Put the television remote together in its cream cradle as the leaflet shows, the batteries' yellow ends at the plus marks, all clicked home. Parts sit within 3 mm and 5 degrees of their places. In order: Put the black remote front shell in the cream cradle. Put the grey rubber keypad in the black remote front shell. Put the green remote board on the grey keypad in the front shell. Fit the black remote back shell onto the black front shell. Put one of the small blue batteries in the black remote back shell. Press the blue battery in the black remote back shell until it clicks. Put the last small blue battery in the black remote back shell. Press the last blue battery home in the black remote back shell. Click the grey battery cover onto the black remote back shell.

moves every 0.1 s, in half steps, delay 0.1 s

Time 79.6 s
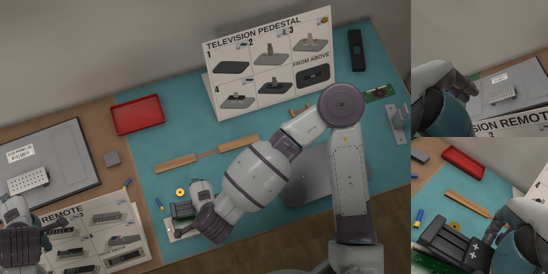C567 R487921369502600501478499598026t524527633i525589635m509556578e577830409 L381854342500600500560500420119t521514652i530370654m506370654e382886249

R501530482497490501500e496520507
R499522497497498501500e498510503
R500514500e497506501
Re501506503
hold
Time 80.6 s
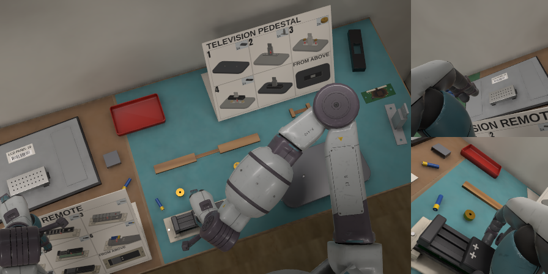C567 R487928364502600500470501596026t524527633i525589635m509556578e576834410 L381854342500600500561500420119t521514652i530370654m506370654e382886249

R500512500503500499500
R500510500
R500508500
R500508500
R500510500
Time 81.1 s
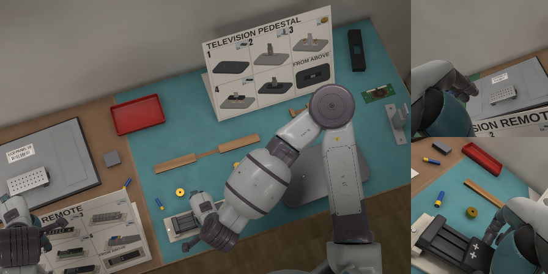C567 R487931365502600501470499596026t524527633i525589635m509556578e574836411 L381854342500600500561500420119t521514652i530370654m506370654e382886249

R500510500
R500512500e494498499
hold
hold
R500506500
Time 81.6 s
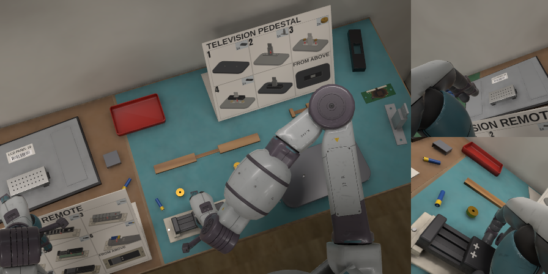C567 R487931364502600501470499596026t524527633i525589635m509556578e574836410 L381854341500600500561500420119t521514652i530370654m506370654e382886249

R500500500
R500496500
R500494500
R500494500
hold
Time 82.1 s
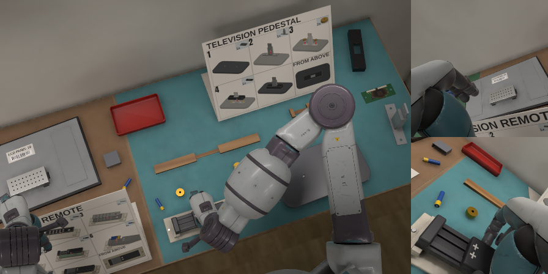C567 R487930364502600501470500596026t524527633i525589635m509556578e574835410 L381854342500600500561500420119t521514652i530370654m506370654e382886249

Rt502511497i501489497
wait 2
R499502502
R499506502t501508498i501492498
Rt500503499i500497499
Rt500499500i500501500
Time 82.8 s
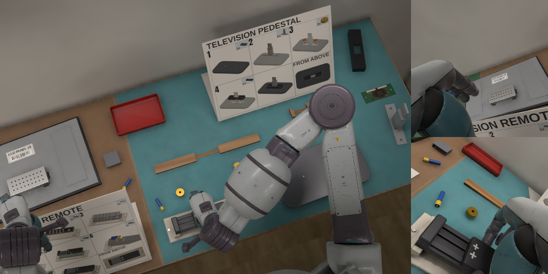C567 R487931364502600501470499595026t524527633i525589635m509556578e574836410 L381854342500600500561500420119t521514652i530370654m506370654e382886249

hold
Rt500499500
Rt500499500i500501500
Rt499497502i499503501
Rt499497503
Rt500497503
Rt501500500m500499504
Rm500499507
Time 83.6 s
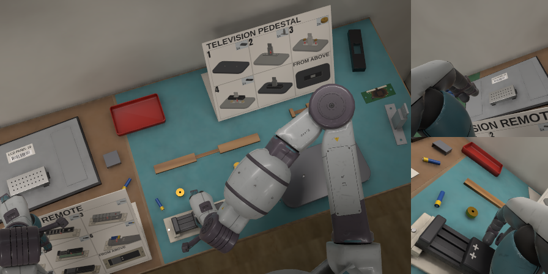C567 R487931365502600501470499596033t523522636i524594636m509556578e574836410 L381854342500600500561500420119t521514652i530370654m506370654e382886249

Rm500500507
Rm500500508
Rm500500507
Rm500499506
R500496500500498500500
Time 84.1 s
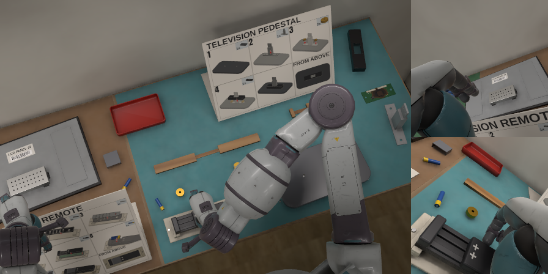C567 R487931365502600501470500596032t524523635i524594636m509555589e574836410 L381854342500600500561500420119t521514652i530370654m506370654e382886249

R496474502500496500500
R488450509500492500500t500502498i501498499e526468492
R462448524499480502500t500505498i501495499e531482495
R435460538499468502500t500508498i501491499e530522509
R420476550500464500500t500510499e519536514
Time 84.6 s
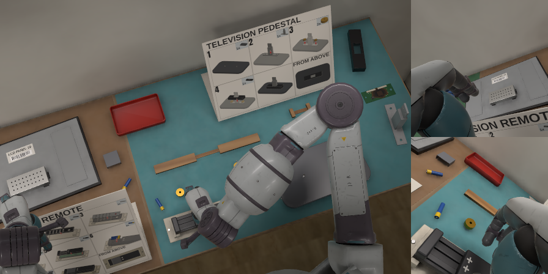C567 R483923367502600501463500593028t524525634i525591636m509554593e578832410 L381854342500600500560500420119t521514652i530370654m506370654e382886249

R417490555499462502500t500506500i501495500e511530509
R414496553499462502500t500501500i501495500e505518508
R418498551499462502500t500499500e492520505
R417500552500462504500t500501500i500498500e488522504
R416500554500462504500t500503500e485520505
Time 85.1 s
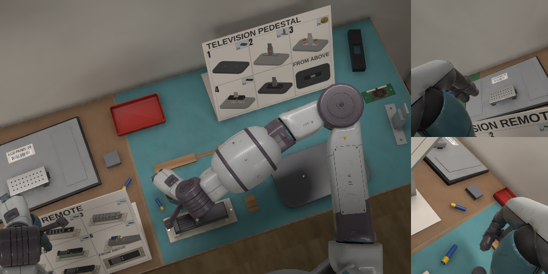C567 R461919380503600501433501574016t524532633i526581635m509554593e579838412 L381854342500600500561500420119t521514652i530370654m506370654e382886249

R416504554500462504500t500501499i500498499e481520505
R415506551500462504500t500503499i500496499m500500497e470520503
R418512551498464503500t500499500i499500500m499500500e463528503
R421516548498466503500t500502500i500499500e461526502
R438528540500470504500t500500501i500502501m500500502
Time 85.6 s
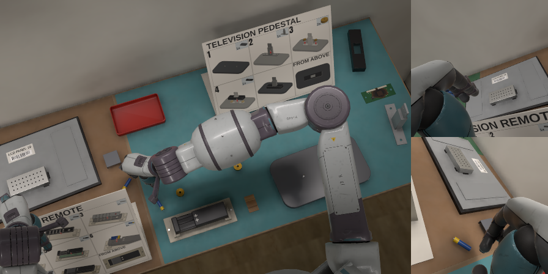C567 R438920394502600500411501546011t524535633i526579635m509554591e571843412 L381854342500600500561500420119t521514652i530370654m506370654e382886249

R455534529500476504500
R476540516501486503500
R491536506501494503500
R499522502
hold
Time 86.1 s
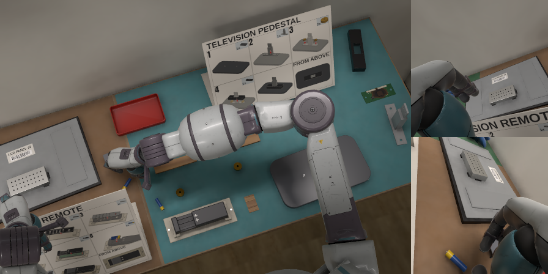C567 R427928400501600500404501529012t524535634i526580636m509554593e564851413 L381854342500600500561500420119t521514652i530370654m506370654e382886249

hold
hold
R497506486
R494512475
R492516471e483498497
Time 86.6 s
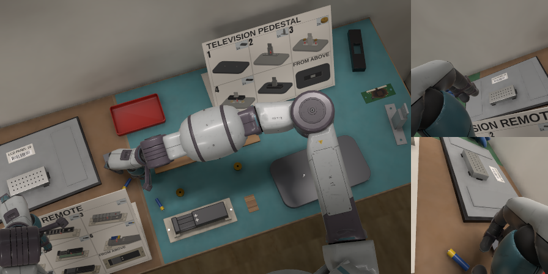C567 R427929399500600500404500529012t524535634i526580636m509554593e564852413 L381854342500600500561500420119t521514652i530370654m506370654e382886249

R492516474
R496520484
R499526495
R500526500
R502518501
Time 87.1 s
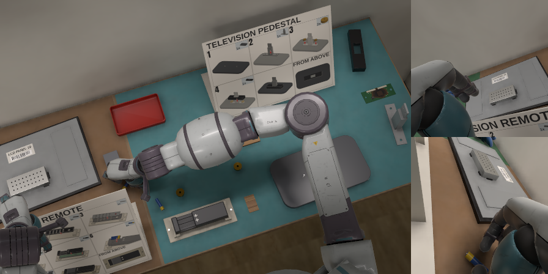C567 R425935394500600500404500529012t524535634i526580636m509554593e561853413 L381854342500600500561500420119t521514652i530370654m506370654e382886249

R500510500
R500506500
hold
hold
Rt500502500i500498500
Rt500505500i500495500
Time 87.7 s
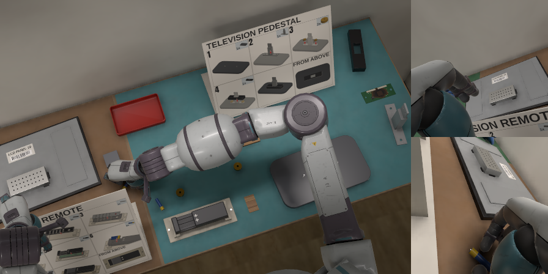C567 R425937394500600500404500529012t524535634i526580635m509554593e560855413 L381854342500600500561500420119t521514652i530370654m506370654e382886249

hold
Ri501495500
Rt500502500i501495500
Rt500502500
Rt500503500
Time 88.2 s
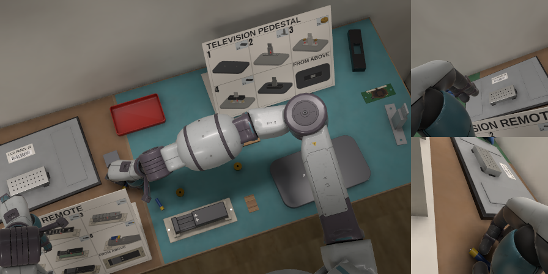C567 R425938394500600500404500529004t524540634i527574635m509554593e560855413 L381854342500600500561500420119t521514652i530370654m506370654e382886249

Rt500504500
Rt500500499i500499499
Rt500502498i500496498m500500498
Rm500499496
hold
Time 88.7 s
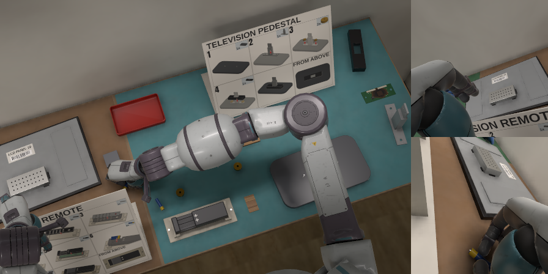C567 R425938394500600500404500529000t524543633i527571635m509554592e560855413 L381854342500600500561500420119t521514652i530370654m506370654e382886249

Rt500502500i500498500m500500496
R500496500m500500496
R501492503i500498500
R503486511t501504499i501496499m500500497
R506482520m500500497
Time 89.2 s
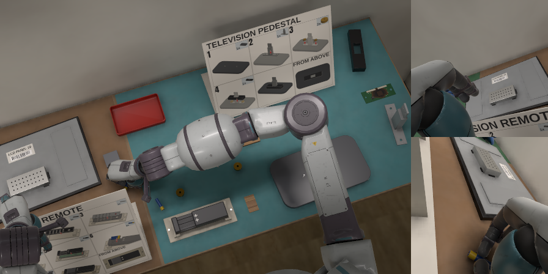C567 R425937394500600500404500529000t524544633i527569635m509554586e561855413 L381854342500600500561500420119t521514652i530370654m506370654e382886249

R507474523t501505498i501495498m500500497e514480499
R507470523t501506498m500500497
R504478512i501494497m500501497
R502494504
Rm500501498
